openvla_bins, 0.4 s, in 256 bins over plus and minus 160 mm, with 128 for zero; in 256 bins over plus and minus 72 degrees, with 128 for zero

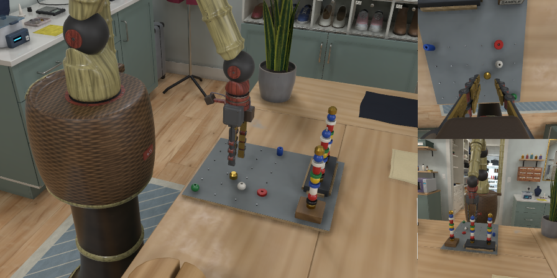R 75 46 1304, -1 84 54, -36 50 -79, 38. Base. Camera 833, 0 -85 -53

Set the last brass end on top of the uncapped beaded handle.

127 137 134 128 128 128 73 128 128 128
